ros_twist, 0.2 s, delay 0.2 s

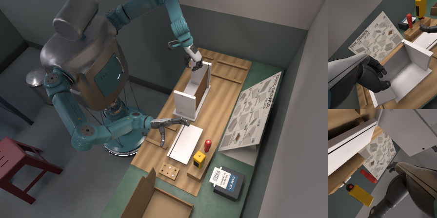R 625 -164 187, 90 -43 -3, 43 90 3, 96, tips 14 -35 108, 21 129 108, 4 127 111. L 548 185 282, -20 -2 -98, -98 5 20, 20, tips 16 -29 124, 22 -64 125, 4 -64 125. Base. Camera 866 -537 1172, -32 42 -85, 89 45 -11

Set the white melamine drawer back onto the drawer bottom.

right_twist: {linear: {x: 0.014, y: 0.019, z: -0.036}, angular: {x: 0.65, y: 0.40, z: -0.44}}
right_gripper: {position: 0.096}
right_thumb: {thumb_x: 0.001, thumb_y: 0.043, thumb_z: 0.035}
right_index: {index_x: 0.000, index_y: -0.029, index_z: 0.023}
right_middle: {middle_x: 0.000, middle_y: -0.018, middle_z: 0.012}
left_twist: {linear: {x: 0.000, y: 0.000, z: 0.000}, angular: {x: 0.00, y: 0.00, z: 0.00}}
left_gripper: {position: 0.020}
left_thumb: {thumb_x: 0.000, thumb_y: 0.000, thumb_z: 0.000}
left_index: {index_x: 0.000, index_y: 0.000, index_z: 0.000}
left_middle: {middle_x: 0.000, middle_y: 0.000, middle_z: 0.000}
cmd_vel: {linear: {x: 0.000, y: 0.000}, angular: {z: 0.00}}
